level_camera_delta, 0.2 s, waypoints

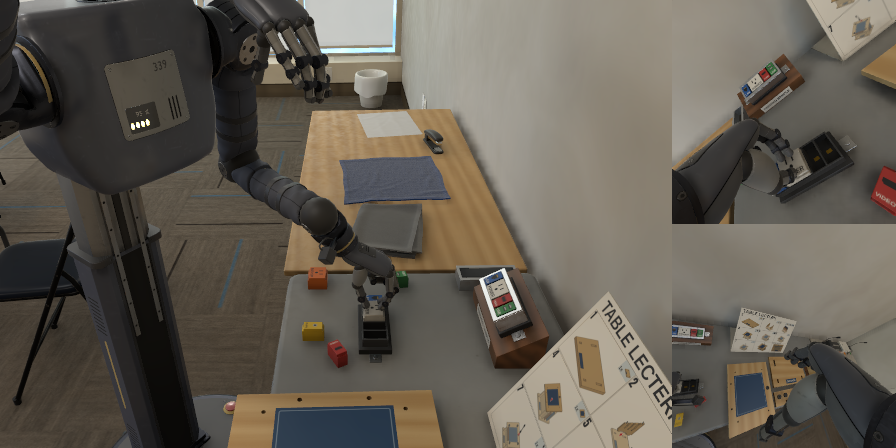R -67 205 731, 0 100 0, 79 0 -61, 96, tips 15 -12 123, 21 106 124, 4 106 125, -13 107 122, -28 104 102. L 63 711 907, 2 100 -2, -100 2 3, 14, tips 16 -30 125, 24 -60 125, 6 -60 124, -10 -40 66, -21 -39 60. Base. Camera 1517, -1 50 87, 100 2 0

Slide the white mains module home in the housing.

R504501501500500500500 L500522505502500501501t500498500i500497501m500497502r499500500l500500500 B500500500
